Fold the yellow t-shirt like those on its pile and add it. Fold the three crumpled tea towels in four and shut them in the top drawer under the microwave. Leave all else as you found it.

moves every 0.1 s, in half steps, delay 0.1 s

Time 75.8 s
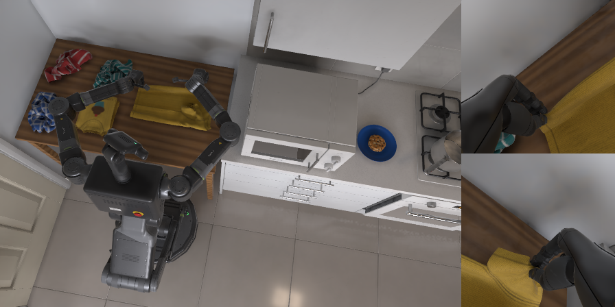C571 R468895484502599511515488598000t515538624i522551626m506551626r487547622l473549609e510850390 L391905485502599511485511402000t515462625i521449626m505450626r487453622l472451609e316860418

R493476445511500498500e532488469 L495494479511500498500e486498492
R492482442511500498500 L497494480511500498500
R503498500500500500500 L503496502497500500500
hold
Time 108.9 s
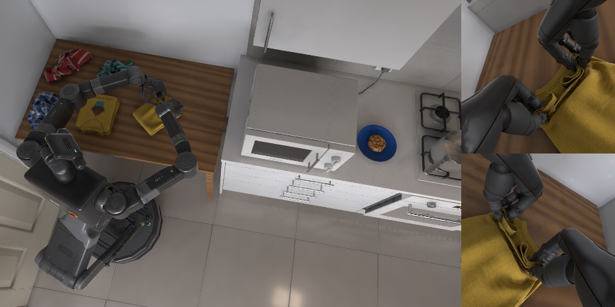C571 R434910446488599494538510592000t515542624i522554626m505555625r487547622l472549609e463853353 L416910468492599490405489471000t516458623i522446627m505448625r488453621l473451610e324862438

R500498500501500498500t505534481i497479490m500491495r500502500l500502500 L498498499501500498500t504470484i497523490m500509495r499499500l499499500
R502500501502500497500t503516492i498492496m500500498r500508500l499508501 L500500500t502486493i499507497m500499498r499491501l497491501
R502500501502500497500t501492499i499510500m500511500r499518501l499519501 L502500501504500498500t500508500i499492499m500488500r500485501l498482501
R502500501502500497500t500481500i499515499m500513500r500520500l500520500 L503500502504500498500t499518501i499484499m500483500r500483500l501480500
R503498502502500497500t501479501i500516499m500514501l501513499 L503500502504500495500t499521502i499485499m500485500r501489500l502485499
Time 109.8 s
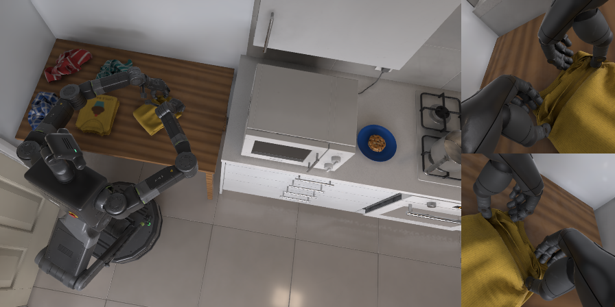C571 R436911447493600497538505592032t515523624i521571625m504570625r488570621l472572609e463853354 L417910470495600494405493470033t515477624i521430625m504429625r487430622l472428610e324863438

R506498505502500497500 L506500505504500495500
R508500506505500496500 L506500505505500496500t500498500i500499500r500502500l500502500
R510500507 L508498506t500493499i500501500m500502500r500505500l500505500
R511500508502500497500 L510500507502500497500t500500501i500500501m500501500r500499500l500499500
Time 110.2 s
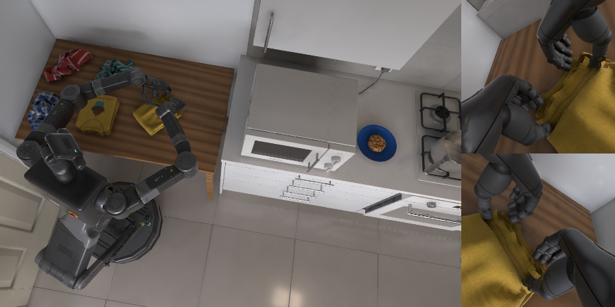C571 R438911449495600500538502592031t515523624i521570625m504570625r488570621l472572609e463853354 L419911471498600496405497470031t515476624i521430625m504430625r487431622l472429610e324863437

R512498511502500497500 L513498509502500497500t500502500r500498500l500498500
R512498511502500497500 L512500511502500497500m500499500
R513496509502500497500 L512496511502500497500
R510496507 L510496507
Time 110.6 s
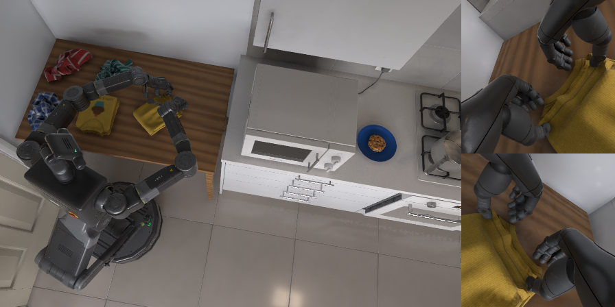C571 R441911451497600501538500592031t515523624i521570625m504570625r488570621l472572609e462853354 L422911474500600497405499470032t515476624i521430626m504430625r487430622l472428610e327863436

R506494505501500498500 L506492505
R503486502 L503484502501500498500
R502476501 L502476501
R500472500 L500472500
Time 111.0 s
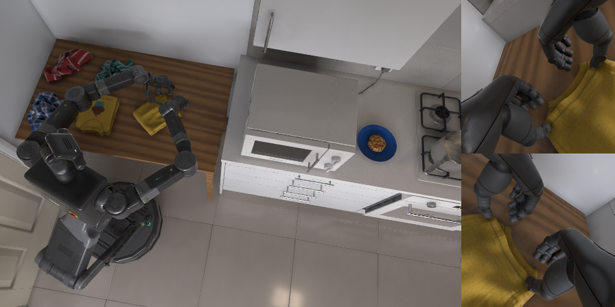C571 R442909452498600501538500592031t515523624i521570625m504570625r488570621l472572609e462853355 L424909475501600498405500470032t515477624i521430626m504430625r487430622l472428610e330863435

R498470499 L498472496
R495470496 L494470495
R492468494 L490468493
R487468491e501480498 L487466491
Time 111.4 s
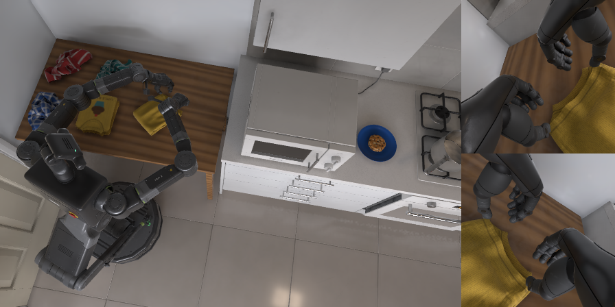C571 R442904452498600501538500592031t515523624i521570625m504570625r488570621l472572609e462851354 L423904475501600498405500470032t515477624i521430626m504430625r487430622l472428610e329860436

R485468489 L487468488
R491478491 L489478492
hold
R498498499
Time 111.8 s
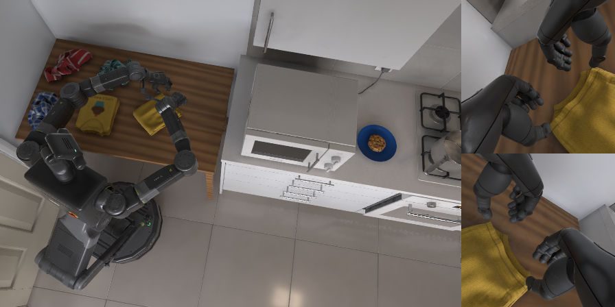C571 R440899451498600501538499592031t515523624i521570625m504570625r488570621l472572609e463847354 L422899473501600498405501470032t515477624i521430626m504430625r487430622l472428610e326858437

hold
L498498499
hold
R497500498t500494500i500506500m500506500r500506500l500506500 L497500498t500505500i500495499m500495500r500494500l500494500
R498504496t500491500i500509500m500509500r500509500l500509500 L498504496499502502500t500509500i500491499m500491500r500491500l500490500
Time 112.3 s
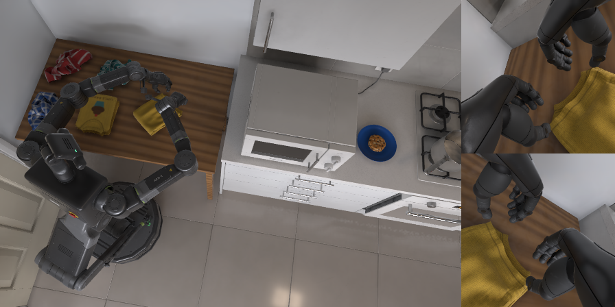C571 R440899451498600501538500592032t515523624i521570625m504570625r488571621l472573609e463847354 L422899473501600498405500470032t515477624i521430626m504430625r487429622l472428610e326858437

R499508494497502500500i500508500 L499508494i500492500
R498510493496502502500 L500510493499504504500
R498512493496502502500 L499512492499506504500
R498514493496502502500l500501500 L499512492498506503500r500499500e514498495
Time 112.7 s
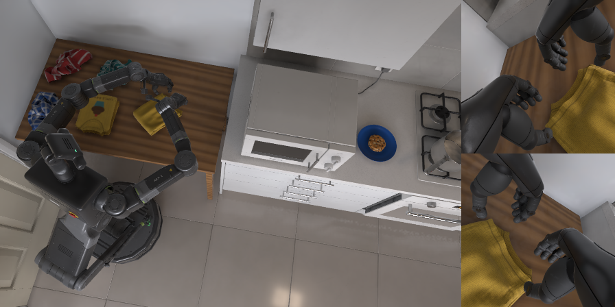C571 R440901450497600500539502592049t515515624i521579626m504579625r488579621l472581609e463848354 L422901472498600497404498472049t515485624i521421626m504421625r487421622l472418610e327859437

R499516494495504504500 L499514492498504503500
R498516496495504504500 L499516494499504504500
R498516496496504502500 L499520494498506506500
R497518498 L500518497
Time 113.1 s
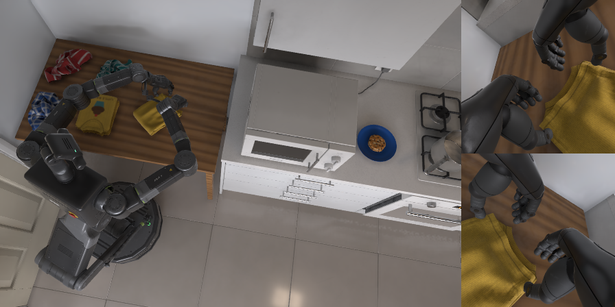C571 R440905449495600496541506591049t515514624i521579625m504579625r488579621l472582609e462849354 L422905471495600496403495476050t515486624i521421626m504421625r487420622l472418610e329859436

R498518499499500502500 L500516497499502502500
R498518499499500502500 L497518498
R498516499 L497518498
R497518498 L497518500
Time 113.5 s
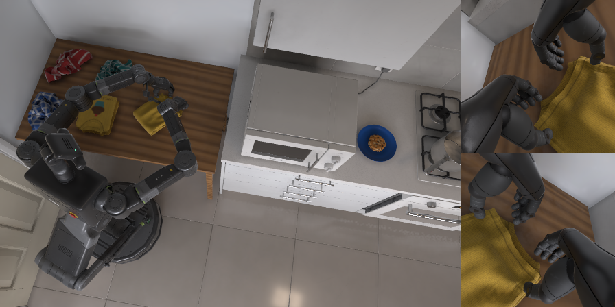C571 R440909449494600495542507591049t515514624i521579625m504579625r488579621l472582609e462852355 L422909471494600495403493477050t515486624i521421626m504421625r487420622l472418610e331861435

R498516499 L497516500
R498514499 L498514499
R498512499 L498512496
R498512499 L497512498
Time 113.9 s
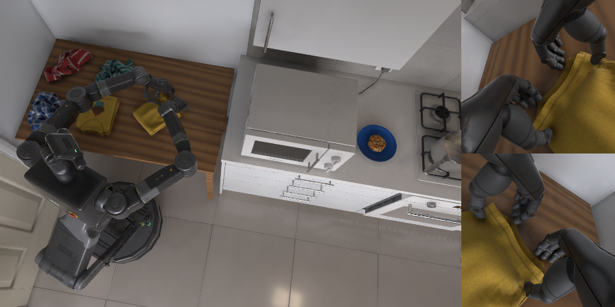C571 R440913449494600495542507591049t515514624i521579625m504579625r488579621l472582609e462854355 L422913471494600495403493477050t515486624i521421626m504421625r487420622l472418610e331863435

R498508499 L497508498
L498504499
Lt500500501
Rt500500501
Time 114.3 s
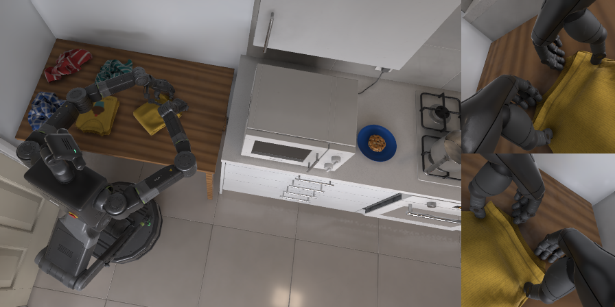C571 R440914449494600495542507591050t515514624i521579625m504579625r488579621l472582609e462855355 L422914471494600495403493477050t515486624i521421626m504421625r487420622l472418610e331864434

hold
Rt500505500i500495500m500495500r500495500l500496500 L497504498t500495500i500505500m500505500r500505500l500503500
R496504495 L494504498
R495504494i500495500l500496500 L492504497i500506500m500505500r500505500l500503500
R495504494t500505500i500495500m500496500r500496500l500496500 L492504497t500495500i500506500m500505500r500506500l500503500
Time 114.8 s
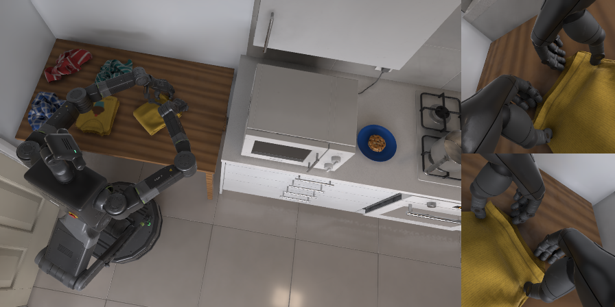C571 R440914449493600495542507591045t515515624i521575626m504575625r488576621l472579609e462855355 L422914471494600495403493477045t515485625i521425626m504425625r487424622l472420610e331864434

R496502495i500494500m500496500r500496500l500496500 L492504497t500495500i500506500m500505500r500506500l500503500
R496502495t501504500i500494500m500496500r500496500l500496500 L492504497t501495500i500506500m500505500r500506500l500503500
R495504494t501505500i500494500m500496500r500496500l500496500 L492504497t501495500i500506500m500505500r500506500l500504500
R495504494t501505500i500494500m500496500r500496500l500495500 L494506495t501495500i500506500m500505500r500506500
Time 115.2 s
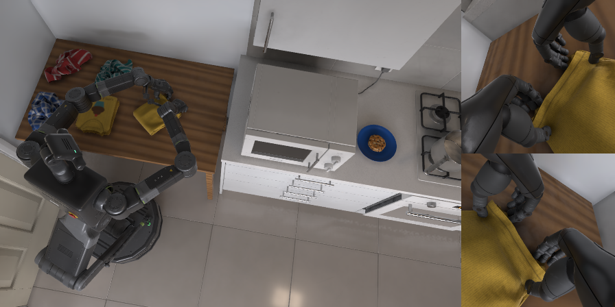C571 R439914448493600495542507591036t514519624i521569626m504571625r488571621l472574609e462855355 L421914470494600495403493477035t514481625i521431626m504430625r487431622l472424610e330864435

R495504494t501505500i500494500m500496500r500496500l500495500 L494506495t501494500i500507500m500505500r500506500l500504500
R495504494t501505500i500494500m500495500r500496500l500495500 L492506497t501494500i500507500m500505500r500506500l501505500
Rt501505500i500493499m500495500r500496500l500495500e500496500 L491506496t501494500i500508499m500505500r500506500
R498504493t501505500i500493499m500495500r500496500l500494500 Lt501493500i500508499m500505500r500506500l500505500
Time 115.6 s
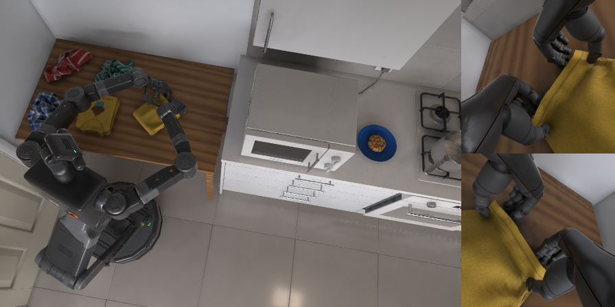C571 R438914447494600495542507591026t514523624i521563626m504566625r488566621l472568610e462855354 L420914470494600495403493477025t514477625i521438626m504436625r487438622l472429610e329864436

R496504492t502505500i500494500m500495500r500496500l500494500 L492506497t501493500i500508499m500505500r500506500l500505500
R496504492t501506500i500495500m500495500r500496500l500494500 L492506497t502493500i500507500m500505500r500506500l500506500
R495506494t501506500i500494500m500494500r500496500l501494500 L491506496t502492499i499507499m500506499r500506499l500506500
R495506494t501506500i500493499m499494499r500496500l501494500 L491508496t502491499i499509498m500506499r500506499l500506500
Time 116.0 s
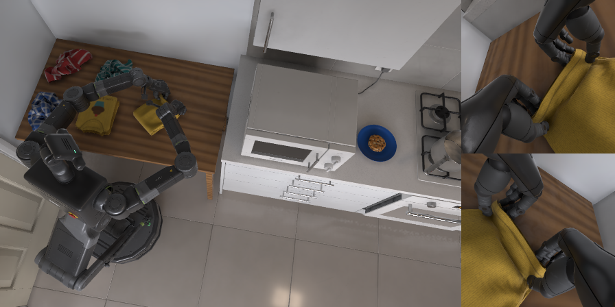C571 R438914446493600495542507591017t514527624i521557626m504561626r488561621l472561610e463854354 L419914469494600495403493477014t513472625i522444627m504442626r487446622l472435610e327864436

R496506492t501507500i500492499m499494499r500496500l500494500 L491508496t501492499m500506499r500506500l500506500
R496506492t501507500i499492498m500493499r500496500l500494500 Lt501497500m500506500l500506500
Rt501503499r500496500l500494500 L491508499t501498499i500503499m500506499l500506499
Rt501502499i499497499m500493499r500496500 Lm500507499l500506499
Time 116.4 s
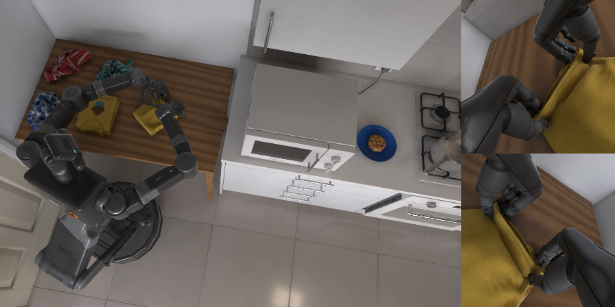C571 R437913446494600496542507591008t514531625i522551626m504556626r488556621l472553610e463853353 L418913469494600495403493477007t514469625i521448626m504447626r487452622l472443610e326865437

Rm500493499r500495500 L493508500t502482495i499510496m501505497l501506500
Rm500493499r500495500 Lt504468488i498517492m501507495
Rt501510498i500495498m501496498r500494500 Lt506458480i497522489m501510493
Rt503524493i499487495m501493496r500496500
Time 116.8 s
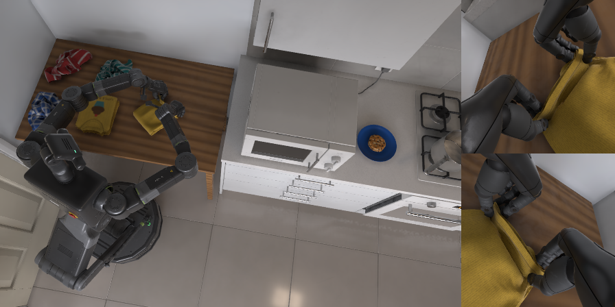C571 R437914446494600496542507591006t514530625i521550626m503552627r488551622l472549610e463854353 L418914469494600495403493477004t514468625i521451625m504449626r487453622l472450610e325865437

Rt505537485i498481491m501490494
Rt506540481i497479489m501488493 Lt506460480i497524488m503511494
hold
Rt505539481m501488494
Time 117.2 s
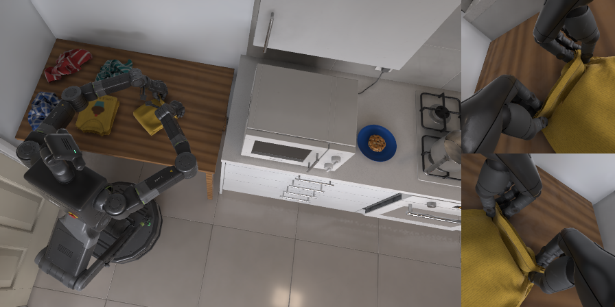C571 R437914446494600496542507591001t514534625i521549625m504551626r488547622l472549610e463854354 L418914468494600495403493477002t515466624i522449626m503449625r487454622l473451610e325865437

hold
R499504494i497477488 L496506499
R499498494500500497500m503488494 L496498499
R499488494 L494488498501500498500
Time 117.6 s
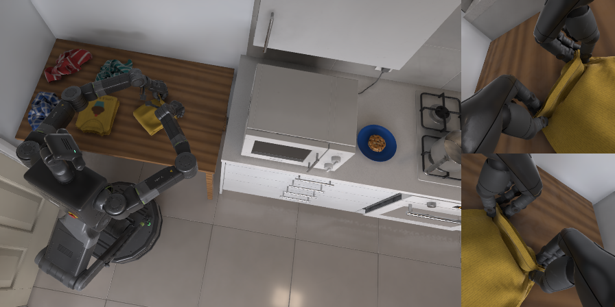C571 R437914445494600496542507591000t515535624i521550626m502549625r488547622l472549610e463854353 L418914469494600495403493477002t515466624i521449626m506448626r487454622l473451610e325865437

R496478495502500497500t505538481 L492478497502500497500
R495466494 L491468496502500497500
R491462491504500495500 L490462493502500497500
R491462491 L490460493504502495500e484480508
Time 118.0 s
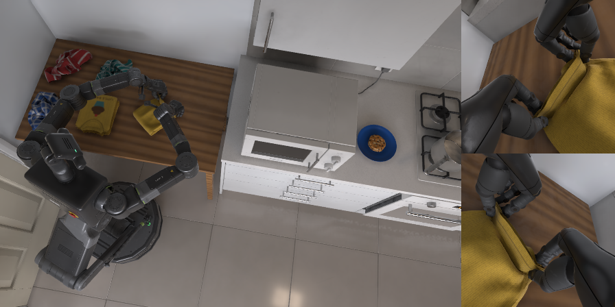C571 R436910445495600497542505591000t515536624i522551626m506550626r488547622l472549610e464852353 L417910468495600496403495477002t515465624i521448626m507448626r487454622l473451610e322864438

R490462490502500497500 L489462492
R490462490502500497500 L489464492502500497500
R487466491502500497500 L488466489
R487468491502500497500e499482502 L485468489502500497500
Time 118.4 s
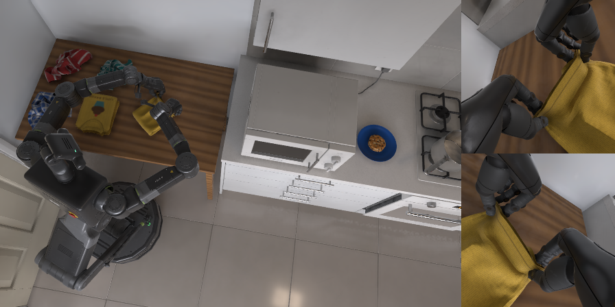C571 R435902443498600499542502591000t516536624i522551626m506550626r488547622l472549610e464848352 L415903467498600498403498478002t515465624i521448626m507448626r487454622l473451610e318860440

R487474491e499484502 L487472491
R491478491501500498500e499488502 L489478492501500498500
R495486494e500490497 L495484494
Re499500502
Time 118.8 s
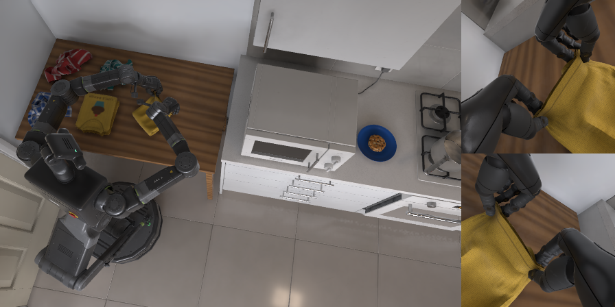C571 R433897442500600500542500591000t516536624i522551626m506550626r488547622l472549610e464845351 L413897465500600500403500478002t515465624i521448626m507448626r487454622l473451610e315858441

hold
L498502499500500500500
hold
hold
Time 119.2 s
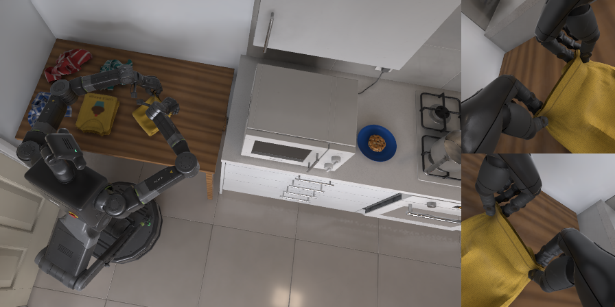C571 R433897441500600500542500591000t516536624i522551626m506550626r488547622l472549610e465845351 L413897465500600500403500478002t515465624i521448626m507448626r487454622l473451610e314858441

L497498498
hold
R495494496 L495496496
R489484492501500498500 L490486493501500498500
R483474485 L482474487
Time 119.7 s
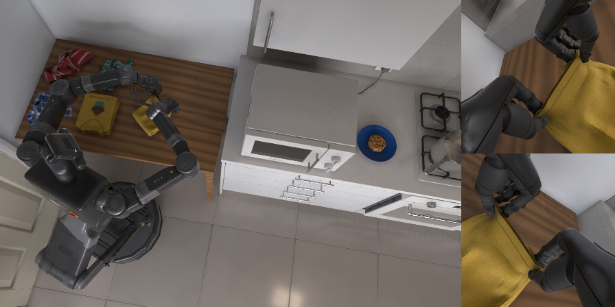C571 R432896441500600500542500591000t516536624i522551626m506550626r488547622l472549610e465845351 L413896465500600500403500478002t515465624i521448626m507448626r487454622l473451610e314858441

R477466481502500497500 L476464482502500497500
R474460478 L474458478
R472456477502500497500 L474456478502500497500
R470452476502500497500e496472499 L472452477
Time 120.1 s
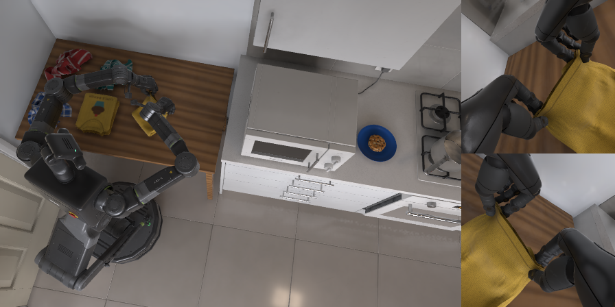C571 R428889438502600502542498591000t516536624i522551626m506550626r488547622l472549610e465842350 L408889461502600501403502478002t515465624i521448626m507448626r487454622l473451610e309856442

R469450475502500497500e492464501 L470450476502500497500
R469446475502500497500e493466500 L469444475502500497500
R472444474502500497500 L469444475502500497500
R472442474501500496500 L469442475502500497500
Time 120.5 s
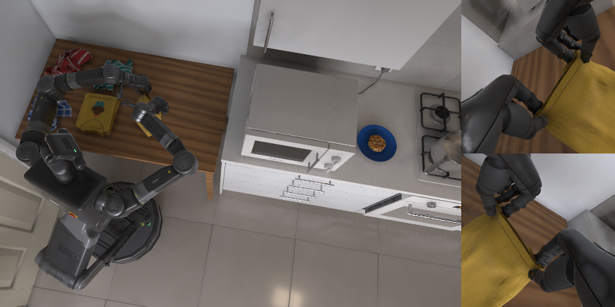C571 R422879433504600504542495591000t516536624i522551626m506550626r488547622l472549610e464835350 L402879457505600503403505478002t515465624i521448626m507448626r487454622l473451610e302852443

R472442477501498496500 L469442475502498497500e473470500
R472442477502496497500 L472442474504498498500
R475442477502496497500 L473442476502496497500
R477442478502496497500 L475440477502496497500
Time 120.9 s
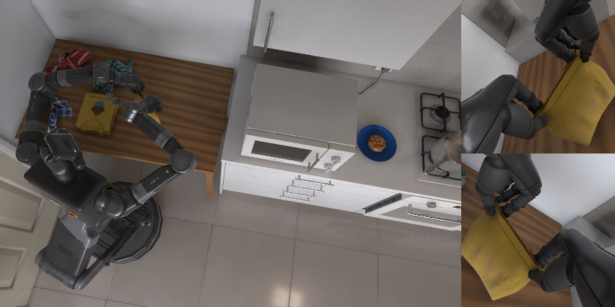C571 R416867428507600506540492591000t516536624i522551626m506550626r488547622l472549610e462829350 L397867452507600506403508477002t515465624i521448626m507448626r487454622l473451610e296846443

R477444481502498497500 L474444478502498497500
R480448483502498497500e488466496 L477446481502498497500
R482450484502496497500 L479452482501498498500
R485454487502496497500 L482456484501498498500
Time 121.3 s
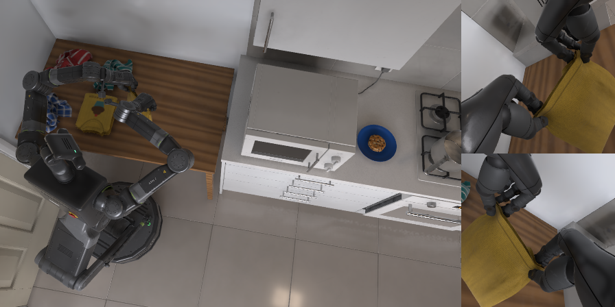C571 R412856425509599508538489592000t516536624i522551626m506550626r488547622l472549610e460823349 L392856448509599508404511474002t515465624i521448626m507448626r487454622l473451610e292842442

R487460488 L483460485504498498500
R490470490501498498500 L488468489
R495482494 L493482492500498500500
hold
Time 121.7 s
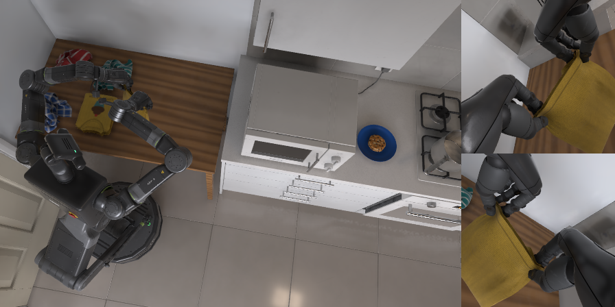C571 R409849423511599509536488592000t516536624i522551626m506550626r488547622l472549610e458818348 L389849446510599510404512473002t515465624i521448626m507448626r487454622l473451610e290838441

hold
hold
hold
hold
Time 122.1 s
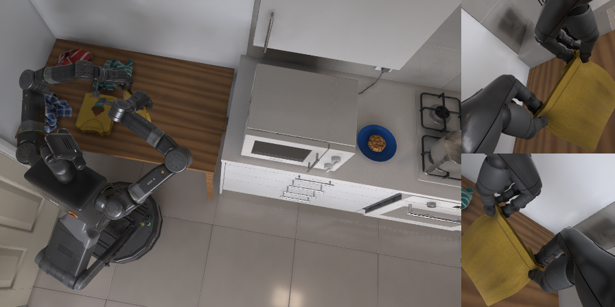C571 R410849423510599509536488592000t516536624i522551626m506550626r488547622l472549610e458818348 L389849446510599509405512473002t515465624i521448626m507448626r487454622l473451610e290838441

R501498496
hold
hold
hold
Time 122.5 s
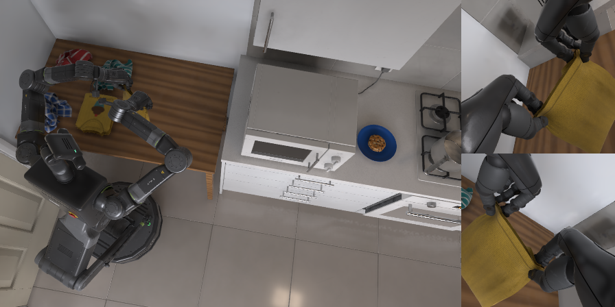C571 R410849423510599509536488592000t516536624i522551626m506550626r488547622l472549610e458818348 L389849446510599509405512473002t515465624i521448626m507448626r487454622l473451610e290838441

hold
hold
hold
hold
